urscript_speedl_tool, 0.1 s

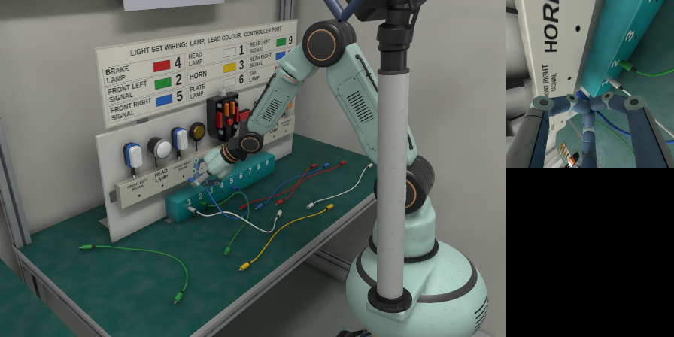R -162 635 1180, -67 71 22, 43 62 -66, 2, tips 0 -8 130, 9 3 133, -9 4 133. Base. Camera 774, 1 44 90, 100 -2 0

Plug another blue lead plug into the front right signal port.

speedl(in_tool([0.013, -0.020, 0.030, 0.00, 0.00, 0.00]), a=5)
rq_move(255)
set_thumb([0.000, 0.000, 0.000])
set_index([0.000, 0.000, 0.000])
set_middle([0.000, 0.000, 0.000])
set_base([0.000, 0.000, 0.00])
